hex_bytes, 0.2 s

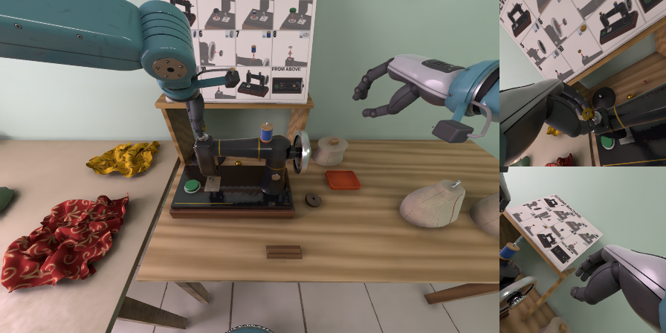R 236 172 348, -18 81 55, -25 -58 78, 22, tips 15 28 124, 23 65 126, 7 65 125. L -127 254 382, -1 100 0, 31 0 -95, 22, tips 16 -28 124, 24 -65 126, 6 -64 125. Base. Head 0 46. Camera 540, 0 72 70, 100 0 0

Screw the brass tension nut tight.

800800800800800800C5B8008008008008008008008008008028257FF80280082CD0C80182A8018037F2804800825801800800800800800
